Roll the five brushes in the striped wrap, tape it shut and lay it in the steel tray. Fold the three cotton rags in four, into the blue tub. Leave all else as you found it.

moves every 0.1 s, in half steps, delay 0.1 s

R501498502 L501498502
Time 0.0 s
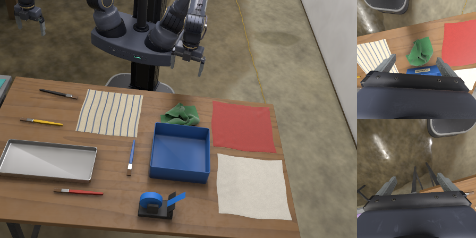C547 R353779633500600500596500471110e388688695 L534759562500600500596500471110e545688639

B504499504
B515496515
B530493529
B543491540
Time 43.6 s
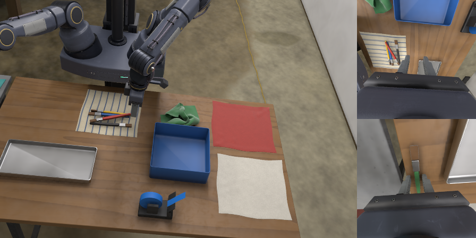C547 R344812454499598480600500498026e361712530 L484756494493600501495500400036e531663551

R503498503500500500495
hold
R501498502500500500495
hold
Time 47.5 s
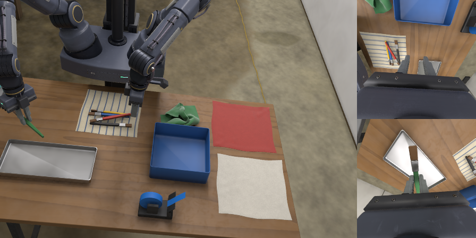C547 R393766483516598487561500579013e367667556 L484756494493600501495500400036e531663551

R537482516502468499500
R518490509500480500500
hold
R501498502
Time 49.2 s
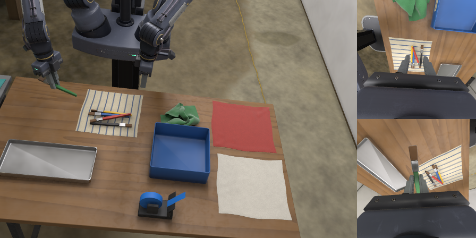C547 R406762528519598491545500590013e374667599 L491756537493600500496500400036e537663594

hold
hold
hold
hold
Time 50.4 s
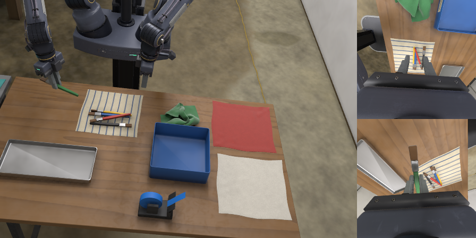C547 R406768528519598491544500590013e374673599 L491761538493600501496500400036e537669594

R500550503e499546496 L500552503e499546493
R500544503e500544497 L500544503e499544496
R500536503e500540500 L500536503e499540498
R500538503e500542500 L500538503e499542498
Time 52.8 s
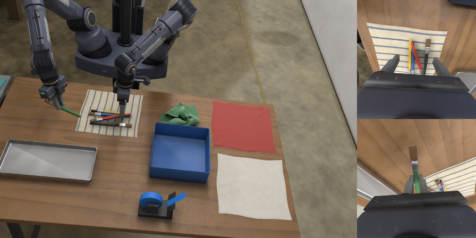C547 R406795528519598491544500590013e374700599 L467795535499600500497500400100e518702581

L459532495
L475536498
L486538499
L490538501
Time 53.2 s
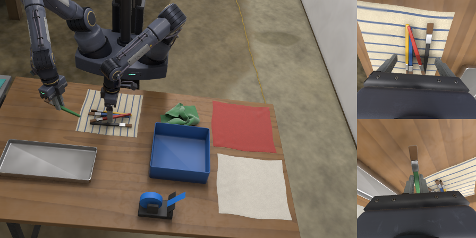C547 R406795528519598491544500590013e374700599 L458803534500600501497501400102e512707576

L496534501
L498530501499500498503
L501522502
L501514502
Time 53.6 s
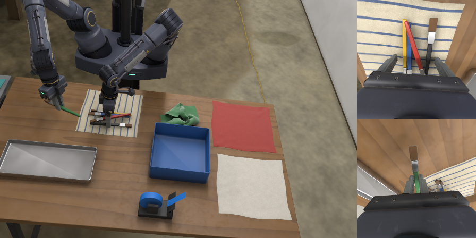C547 R406795528519598491544500590013e374700599 L457810533501600500497500400102e510710574

L503508503
hold
hold
L501498502498500501497
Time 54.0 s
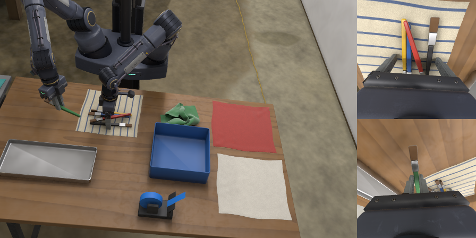C547 R406795528519598491544500590013e374700599 L457812533501600500497500400105e510710573

hold
L500498503
hold
hold
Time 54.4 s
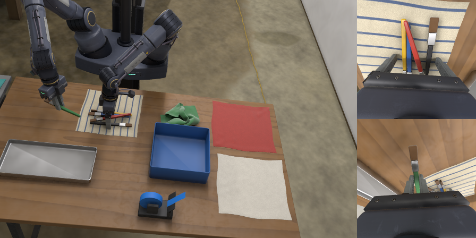C547 R406795528519598491544500590013e374700599 L457812534500600499497499400102e510710574

L501500502500500500497
hold
L501498502500500500497
L501498502
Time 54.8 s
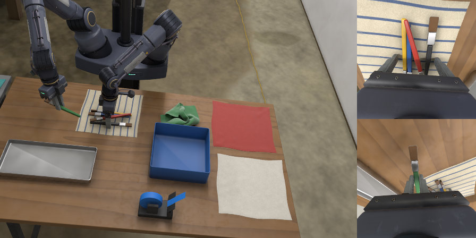C547 R406795528519598491544500590013e374700599 L457812534500600500497500400096e510710573

hold
L501500502500500500497
L501500504
L501498507500500500497
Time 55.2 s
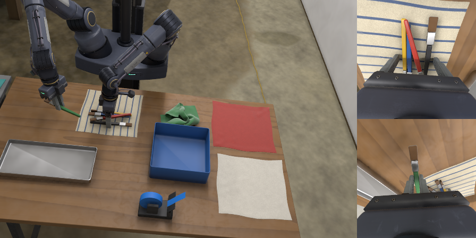C547 R406795528519598491544500590013e374700599 L457812534500600500497500400093e510710573

L501498507
L501498507500500500497
L502498509
L501498510500500500497
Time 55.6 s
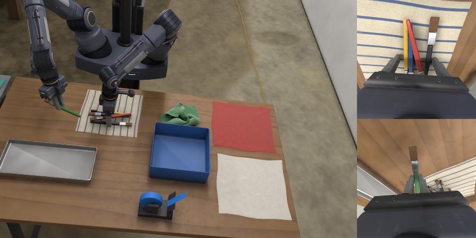C547 R406795528519598491544500590013e374700599 L457812535500600500497500400087e510709574

L501498510
L502498509500500500497
L502498506
L502500506500500500497
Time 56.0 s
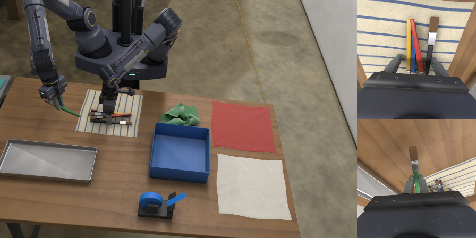C547 R406795528519598491544500590013e374700599 L457812537501600500497500400081e510709575

hold
L501498504500500500497
hold
L500498503500500500497
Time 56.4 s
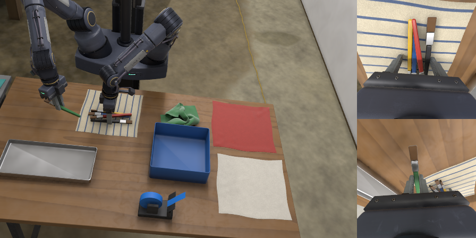C547 R406795528519598491544500590013e374700599 L457812537501600500497500400075e510708575

hold
L501500502500500500497
hold
L501500502500500500497
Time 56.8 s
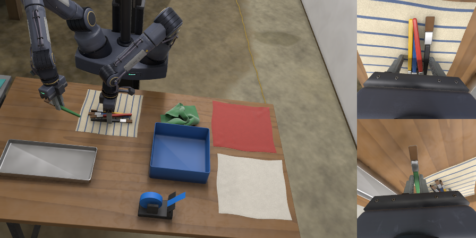C547 R406795528519598491544500590013e374700599 L457812537501600500497500400069e510708575

hold
L501498502498500501497
hold
L501498502500500500497
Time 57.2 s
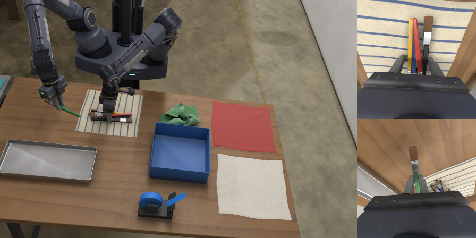C547 R406795528519598491544500590013e374700599 L457812537500600499497500400063e510708575

hold
L501498502500500500497
hold
L501498502500500500497
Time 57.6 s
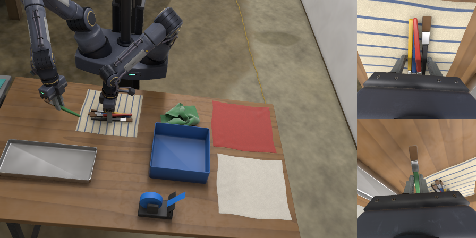C547 R406795528519598491544500590013e374700599 L457812537500600500497500400057e510708575

hold
L500500503500500500497
hold
L501500502500500500497
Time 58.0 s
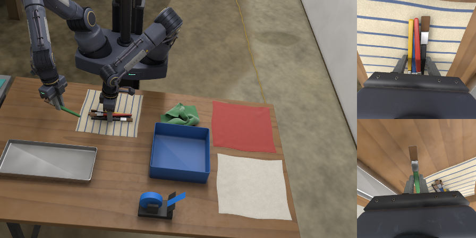C547 R406795528519598491544500590013e374700599 L457812537501600500497500400051e510708575

hold
L501498502500500500497
hold
L501498502498500501497
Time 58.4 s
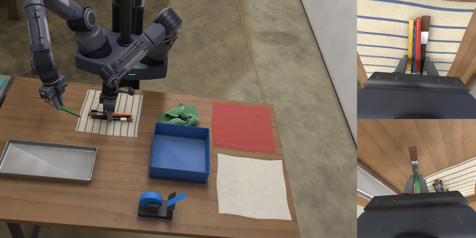C547 R406795528519598491544500590013e374700599 L457812537501600500497500400045e510708575

hold
hold
hold
hold
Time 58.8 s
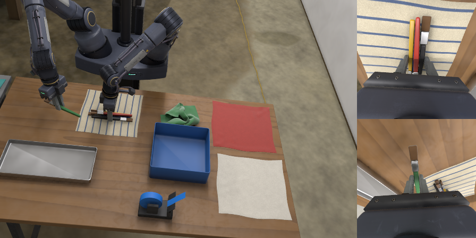C547 R406795528519598491544500590013e374700599 L457812537500600499497499400042e510708575

hold
L501498502500500500497
hold
hold
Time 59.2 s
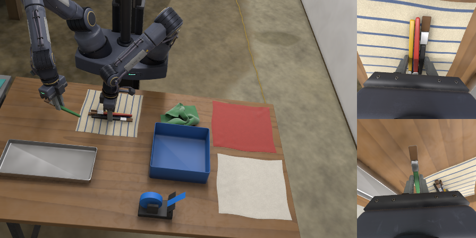C547 R406795528519598491544500590013e374700599 L458812537500600500497500400042e510708575

hold
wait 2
L500500503500500500517
hold
L501498502
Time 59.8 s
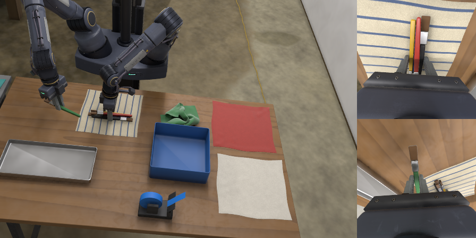C547 R406795528519598491544500590013e374700599 L457812537500600500497500400040e510708575

hold
hold
hold
L501490502
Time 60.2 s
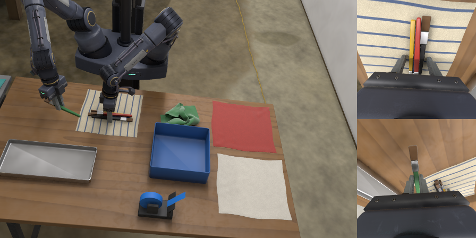C547 R406795528519598491544500590013e374700599 L457812537500600500497500400056e510708575

L501474502
L501460502
L504450502
L516452497500500500497
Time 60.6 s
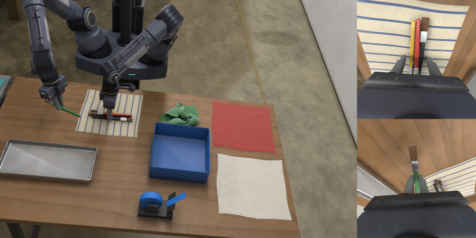C547 R406795528519598491544500590013e374700599 L458804537500600500497500400056e512705578

L533464490
L558474479
L583476468
L598478461
